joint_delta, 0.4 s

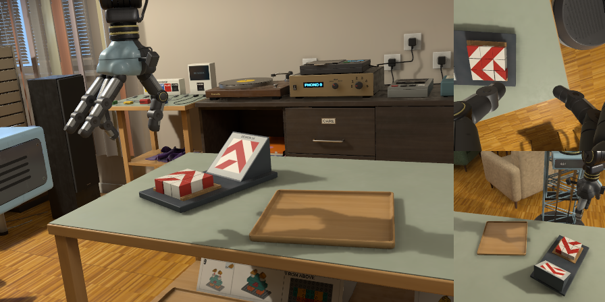R joints 37 32 45 121 -32 42 -121, 592 3 194, -3 2 -100, -86 50 4, 75, tips 0 -50 176, 30 123 159, 0 48 178, -30 125 157. Torso joints 527. Camera -309 -526 380, 91 33 -25, 32 -94 -9

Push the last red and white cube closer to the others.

done
